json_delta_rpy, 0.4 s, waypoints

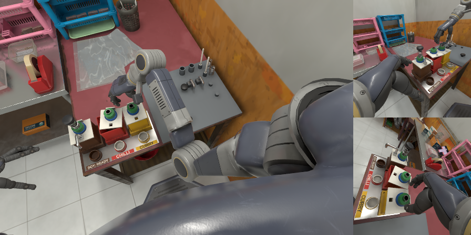R 478 28 191, 0 1 -100, 42 91 1, 59, tips 12 9 124, 24 83 126, 6 84 126, -10 40 62, -22 40 55. L 349 374 192, 4 -61 -79, -92 28 -26, 96, tips 15 12 123, 21 -106 124, 4 -106 125, -13 -107 122, -28 -104 102. Base. Head -22 64. Camera 90 -21 763, 41 -16 -90, -37 -93 0

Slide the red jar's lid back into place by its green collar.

{"right": {"position": {"x": 3.4, "y": 49.3, "z": 19.0}, "rotation": {"roll": -0.3, "pitch": 0.2, "yaw": 26.2}, "thumb": {"thumb_x": 2.7, "thumb_y": 1.0, "thumb_z": 0.1}, "index": {"index_x": -0.3, "index_y": 0.5, "index_z": 0.1}, "middle": {"middle_x": -0.2, "middle_y": 0.0, "middle_z": 0.1}, "ring": {"ring_x": 0.0, "ring_y": -0.1, "ring_z": 2.8}, "little": {"little_x": 1.4, "little_y": -1.6, "little_z": 3.6}}, "left": {"position": {"x": 0.4, "y": 0.1, "z": -0.2}}, "base": {"forward": -0.1, "left": 0.0, "turn_left": 0.0}}
